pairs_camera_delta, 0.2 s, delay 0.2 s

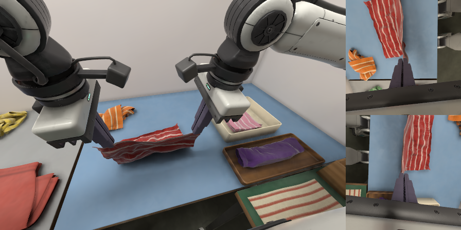R 70 39 360, -14 63 76, -21 -77 60, 2. L -163 68 313, -4 62 79, 23 77 -59, 2. Base. Head -15 42. Camera 438, 0 -74 -67

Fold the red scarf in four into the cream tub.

R: position x=+12 y=+52 z=-28 rotation rx=-3.8 ry=+0.3 rz=-0.9 grip=-2 | L: position x=+11 y=+53 z=-28 rotation rx=-3.9 ry=+0.9 rz=-0.5 grip=-2 | base forward=+0 left=+0 turn_left=+0.0 | head pan=-0.1 tilt=+0.0
